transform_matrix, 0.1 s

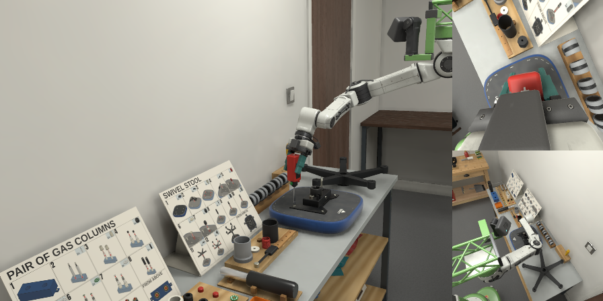R 810 511 224, 13 49 -86, 97 -26 0, 46. Base. Camera 156 1951 729, 54 -80 -25, -84 -54 -6
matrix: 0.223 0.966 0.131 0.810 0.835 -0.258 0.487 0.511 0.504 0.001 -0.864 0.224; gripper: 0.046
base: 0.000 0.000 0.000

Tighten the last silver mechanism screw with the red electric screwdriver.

matrix: 0.225 0.966 0.129 0.810 0.837 -0.259 0.482 0.511 0.499 -0.001 -0.867 0.218; gripper: 0.037
